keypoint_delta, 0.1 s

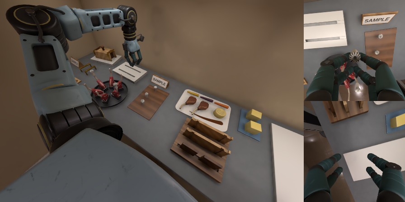R 440 310 -21, -1 100 0, 76 0 65, 59, tips 19 -38 131, 19 38 131, -19 37 131, -19 -37 131. L -107 335 555, 0 100 0, 75 0 -67, 9, tips 19 13 131, 19 -12 131, -19 -8 130, -19 4 131. Base. Head 41 52. Camera 528, 0 79 62, 100 0 0

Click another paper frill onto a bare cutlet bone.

R500500500497500496504500502t500500500i500500500m500501500r500499500 L470499507499500516503500485t500495498i500508497m500508496r500492496 B500500500 E500500
